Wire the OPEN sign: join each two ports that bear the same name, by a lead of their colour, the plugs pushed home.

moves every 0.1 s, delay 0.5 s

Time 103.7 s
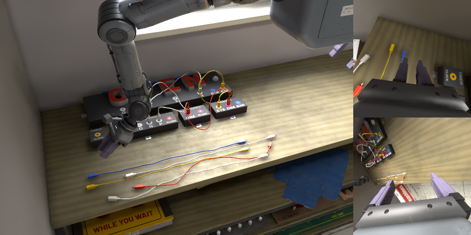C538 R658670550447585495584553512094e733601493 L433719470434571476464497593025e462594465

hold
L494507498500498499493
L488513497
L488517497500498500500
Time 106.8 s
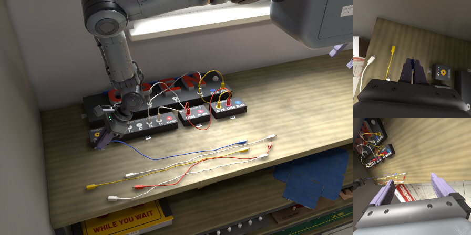C538 R658670549447585495584553512094e733601493 L436705472445583488466491594010e459578445

L540499543510500486500
L539498542510496488500
L539498541509493489500e498506524
L539498541508491490500e498507527
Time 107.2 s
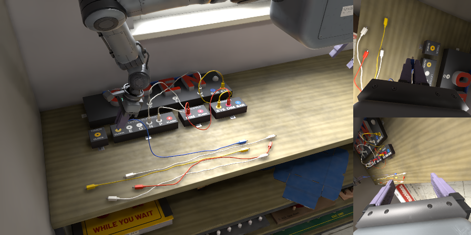C538 R658670550447585495584553512094e733601493 L452699490464593502463484592010e459574442

L537498542507489490500
L538499540506488490500
L538498540507488491500
L538498540507489491500
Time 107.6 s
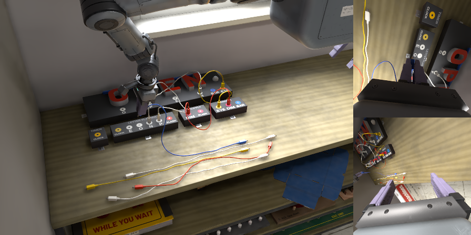C538 R658670550447585495584553512094e733601493 L469698508482597516458478588010e458577448

L538499540507489491500
L538498541507488491500
L538498541508488491500e508514528
L538498540507489490500e510514528
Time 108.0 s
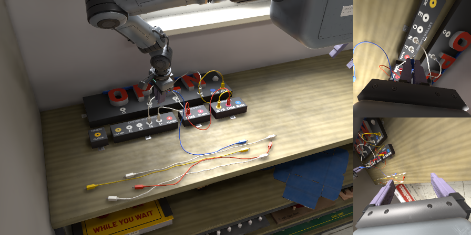C538 R658670550447585495584553512094e733601493 L486698526494597525441477577010e458581460

L538497540507489490500e512516527
L538498540507489491500e514518526
L538500539507489491500e517520526
L538504539507488491500e520522525
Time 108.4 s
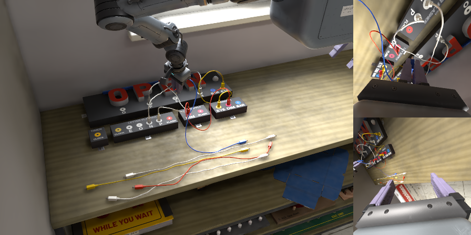C538 R658670550447585495584553512094e733601493 L503697545502594535425478563010e461588472

L535511538507488491500e523525524
L531523533507489491500e526529519
L525534526507490492500e528532513
L517539517507490493500e527531507
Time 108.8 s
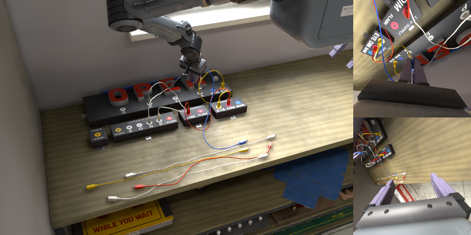C538 R658670550447585495584553512094e733601493 L519696562508589545413484546010e466595484

L510538509506492494500e524527503
L504531504503495496500
L501521502
L500511501501500500500
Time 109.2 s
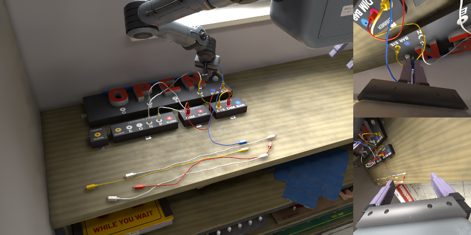C538 R658670550447585495584553512094e733601493 L535701579511582556404493529010e476606495

L500504500
hold
hold
L499503500
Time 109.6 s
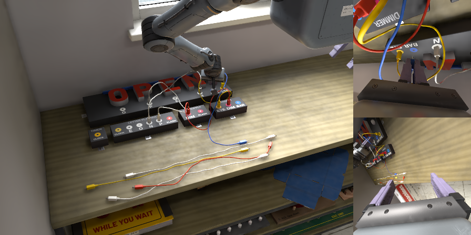C538 R658670549447585495584553512094e733601493 L541717584511577563401501517010e487618498

L499505500
L500505500499500500500
L500505499
L499507497499500501500
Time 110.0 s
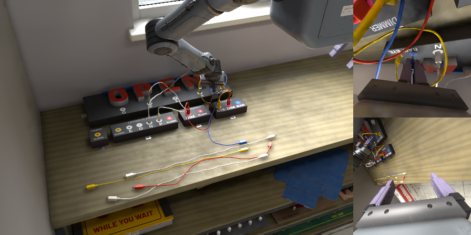C538 R658670550447585495584553512094e733601493 L541720585511576564401500517010e489620498

L499510495498501501500
L498515492496501501500
L499518489495500501500
L498519487495500501500
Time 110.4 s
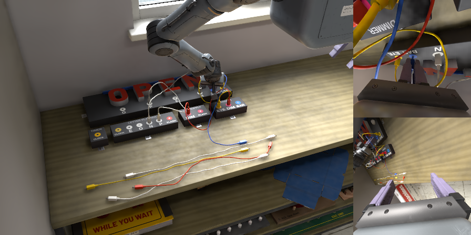C538 R658670549447585495584553512094e733601493 L541722585511577563401501517010e490620498

L498520485494501501500
L498521485
L498520486
L499513490496500501500
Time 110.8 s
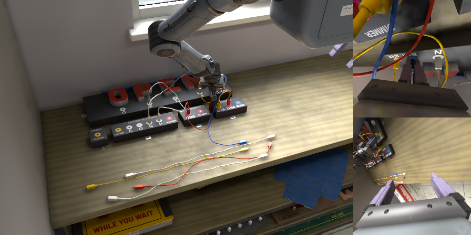C538 R658670550447585495584553512094e733600493 L541724585511577563402501517011e491621498

L499507494498500501500e501499504
L499505495
hold
hold
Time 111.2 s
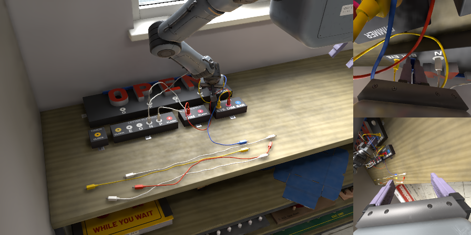C538 R657670550447585495584553512094e733600493 L541724585512577563402501517011e491622497

hold
L500503497499499501500
L500500499500499501510
L500500499500500500506
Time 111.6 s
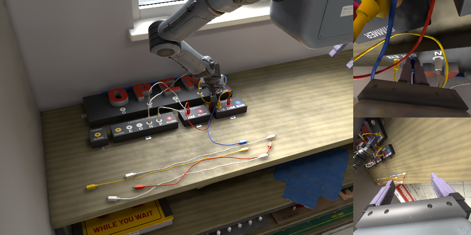C538 R658670550447585495584553512094e733601493 L541724585512577563402501517011e491622498

hold
hold
hold
hold
L499498499500500500504
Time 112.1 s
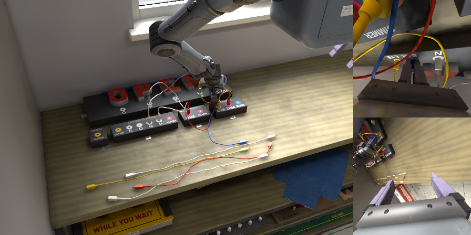C538 R658670550447585495584553512094e733601493 L541724585511576564401500517011e491622498

L498488492
L497476483500501500500
L496464480500506500500
L497455481500513500500e465468486
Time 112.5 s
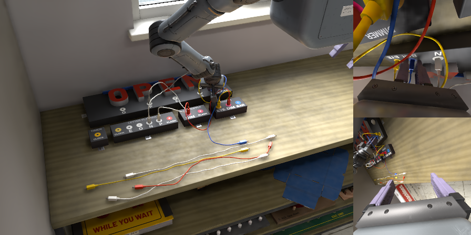C538 R658670549447585495584553512094e733601493 L541724585511577563401500517021e491622498

L501454478500517499500e467465486
L506459472501518499500e472469482
L514473461501518499500
L519488452500518499500
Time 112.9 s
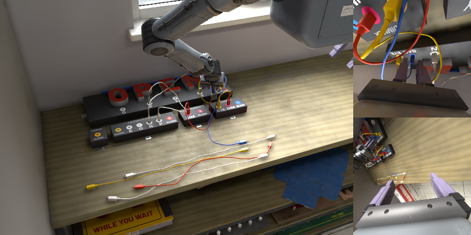C538 R658670550447585495584553512094e733601493 L540717580512577563402500519025e486619495

L520498448500519499500
L520502447500519499500e492494481
L520504447501518498500e494495485
L520506449501518498500
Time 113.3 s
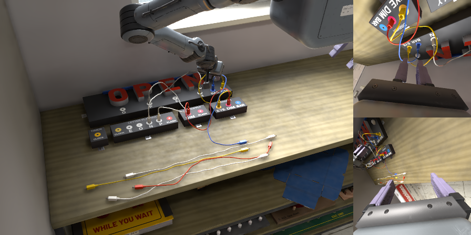C538 R658670550447585495584553512094e733600493 L541698569528576559409500542025e472605488

L520513449500519499500
L518520451500518499500
L516528454501518499500
L513534458501518499500e509515505
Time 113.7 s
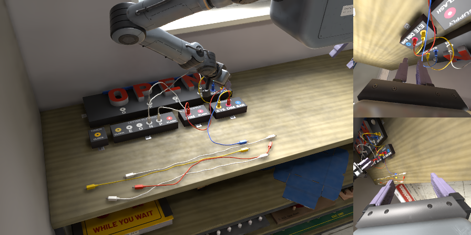C538 R658670549447585495584553512094e733600493 L550697546544575549425501566025e467601478

L511538463501517498500
L509538470502515497500
L507531476502511497500
L505522483502506498500
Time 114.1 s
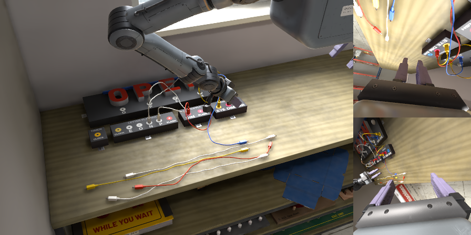C538 R658670550447585495584553512094e733601493 L558704524557574536445502584025e466602473

L502511491501502499500
hold
hold
L500500500
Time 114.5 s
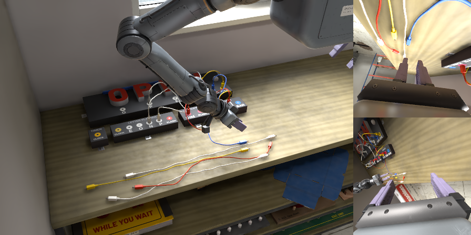C538 R658670550447585495584553512094e733601493 L563720508567571523467501595025e471610475

L501502500500500500493
L502511501
L503520502
L503521501
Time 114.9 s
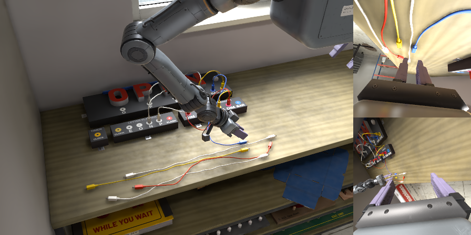C538 R658670550447585495584553512094e733600493 L564724505569569521471500596025e474614475

L501516501500499500500e509510505
L500509501
hold
hold
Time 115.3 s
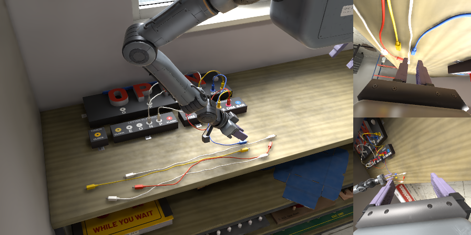C538 R658670550447585495584553512094e733601493 L564727505569569521471500596024e475615476

L499500499500500501482
hold
hold
hold
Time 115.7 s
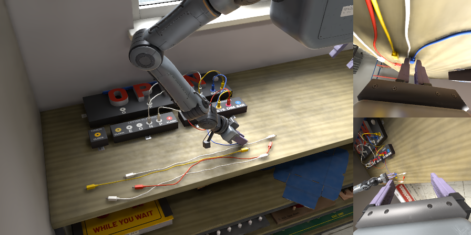C538 R658670550447585495584553512094e733601493 L565733506569569522470500595018e479620478

hold
hold
hold
hold
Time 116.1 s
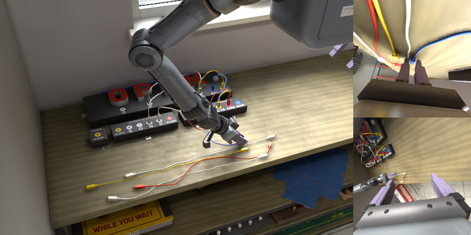C538 R658670550447585495584553512094e733601493 L565733505568570522470500595017e479620477

L501489503501501501500
L501478505502503503500
L501477506505506508500
L501480507508508512500
L502482508510509513500
L502484510510510513500e496494501
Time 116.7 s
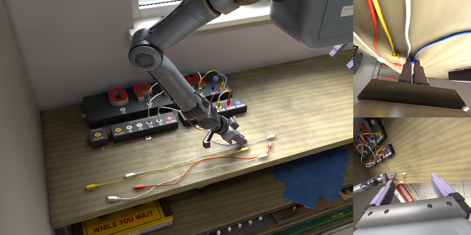C538 R658670550447585495584553512094e733601493 L565733505568570522470500595011e479620477

L501486511509510513500e498496501
L501487513509509513500e500497507
L502489516510509513500e502498512
L502491516510509513500e504499514
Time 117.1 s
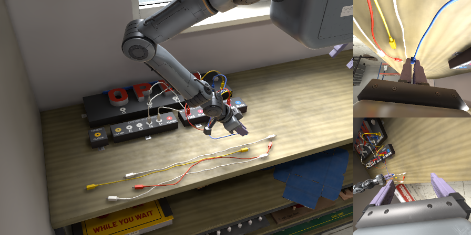C538 R658670550447585495584553512094e733601493 L566723508560577522480487597011e475614479

L501492516510509513500
L501494517509509514500
L501495518509509514500
L502496519510509513500
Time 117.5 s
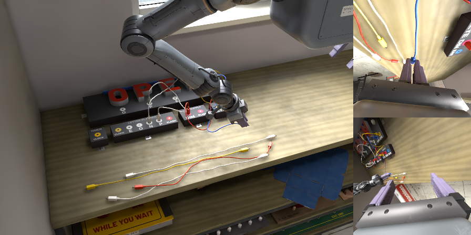C538 R658670550447585495584553512094e733601493 L566717514548584526499471596011e474611481

L501497519510510513500
L501498519509510514500
L501498519507509515500
L501498518505509515500
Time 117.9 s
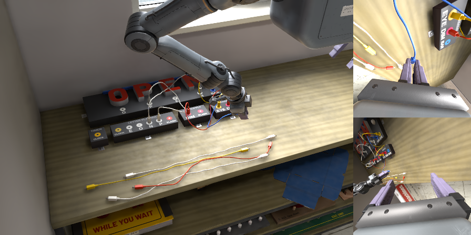C538 R658670549447585495584553512094e733601493 L567714521534588533520459589010e476611487

L501498519505509516500
L500498519505509516500
L501499519505509516500
L501499519505509516500
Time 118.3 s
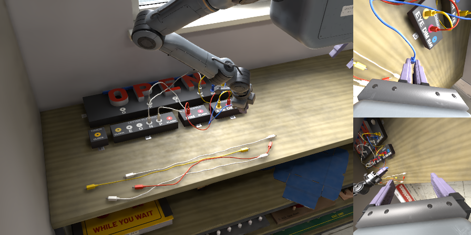C538 R658670550447585495584553512094e733601493 L567712529521589541542454578010e480613494

L501500519505509515500
L500500519505509516500
L500501519504509516500
L500502519504509516500
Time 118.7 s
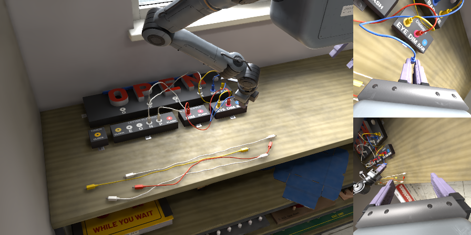C538 R658670550447585495584553512094e733601493 L567712538506589546562461568010e487614503

L500505518505509516500
L500506519505509516500
L500508518505509515500
L500511515505509514500
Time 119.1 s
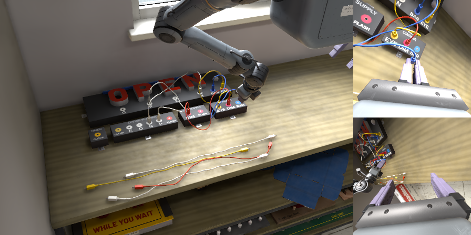C538 R658670550447585495584553512094e733601493 L567712546491584553579473555010e496616510

L500514512503506510500
L501514510
L500509505
hold
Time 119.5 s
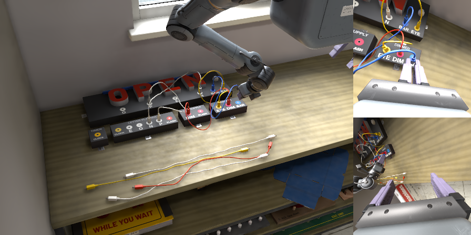C538 R658670550447585495584553512094e733601493 L568714555480577561590491542010e506617517

hold
hold
hold
hold
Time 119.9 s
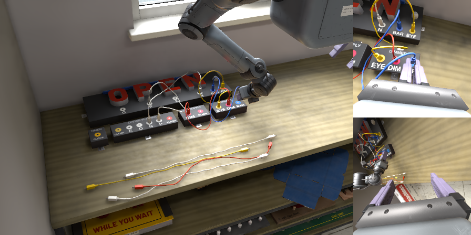C538 R658670550447585495584553512094e733601493 L568719560475572565594500535010e516618521

L500503500
L499506500501500500500
L500506500
L500504499
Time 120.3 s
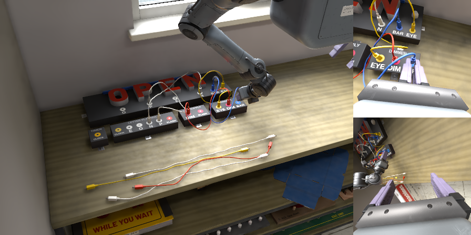C538 R658670550447585495584553512094e733601493 L568720560476572565594500535010e516618521

L499506498499500500500
L498508497498501500500
L498510496497501500500
L498512494496500500500
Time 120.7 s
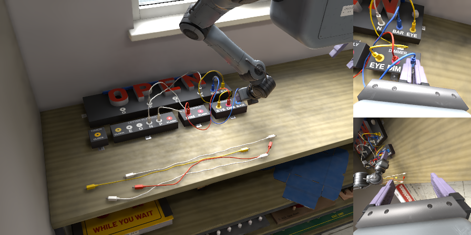C538 R658670550447585495584553512094e733601493 L567721560476571566594500535010e517618522

L498512493496500500500
L497514493
L497514492
L497512493
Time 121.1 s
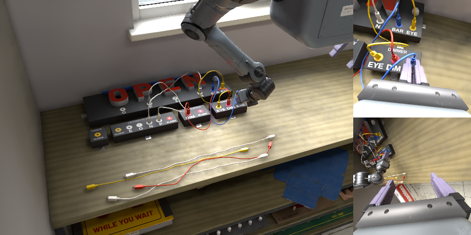C538 R658670550447585495584553512094e733601493 L567723560476572566594500534010e518619522

L498507495497500500500
L499503497499500500500
L499502498
hold
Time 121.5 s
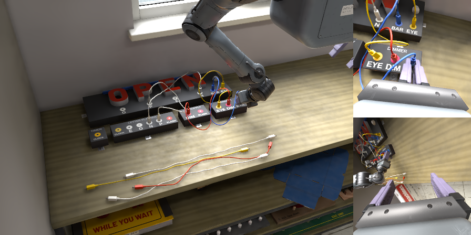C538 R658670550447585495584553512094e733600493 L567725560476572565594500535011e519619521

hold
L500501499
L500500500500499500510
L500500500501499500506
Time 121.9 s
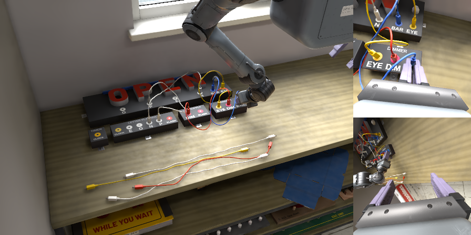C538 R658670550447585495584553512094e733601493 L567725560476571566594500534010e519619522

hold
hold
L500498499499500500504
L503489491
L507478482500499500500
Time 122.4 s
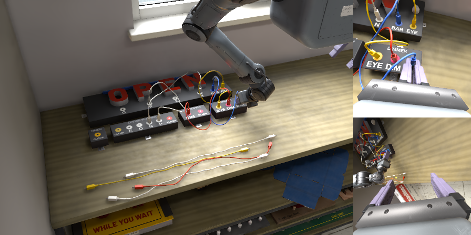C538 R658670550447585495584553512094e733601493 L567725560476572566594500535010e519619521

L508467479500494497500
L506458481500488495500
L499454484501484493500
L490457484501482493500
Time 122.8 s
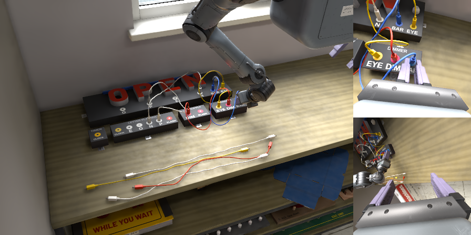C538 R658670550447585495584553512094e733601493 L568724560476572565594500535016e519619521

L476469479501482493500
L464483474501483493500
L458493472501483493500
L457499471500482493500
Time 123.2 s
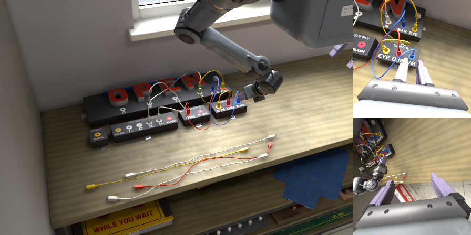C538 R658670550447585495584553512094e733601493 L571711552473573563590496543024e511621516

L458502471500482492500
L458503471501483492500
L458502472501483493500
L458502472500483493500
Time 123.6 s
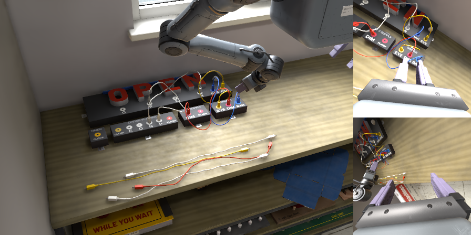C538 R658670550447585495584553512094e733601493 L564697544466575556577487563024e497623503

L458503471500483493500
L458504471500483493500
L460506471500483492500
L461508469500483492500
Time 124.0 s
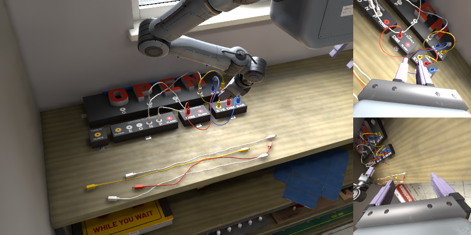C538 R658670549447585495584553512094e733601493 L543697530461580546553478582024e482617491

L462511469500483493500
L463513469500483493500
L464515468500484493500
L464517467499484495500
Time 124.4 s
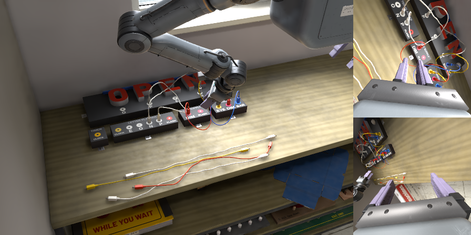C538 R658670550447585495584553512094e733601493 L524698517460584536527473592024e470607478

L465518467495487501500
L466518467490491508500
L466517468488492511500
L466517468488492512500
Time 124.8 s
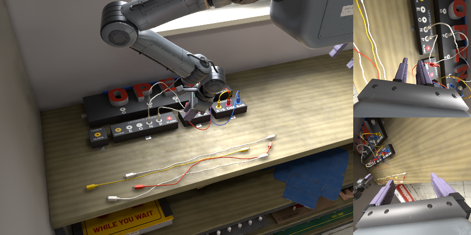C538 R658670550447585495584553512094e733601493 L507703503462589526499471596024e463596466

L465517467487493513500
L465518467487493512500
L466518468488492512500
L468516470488493511500
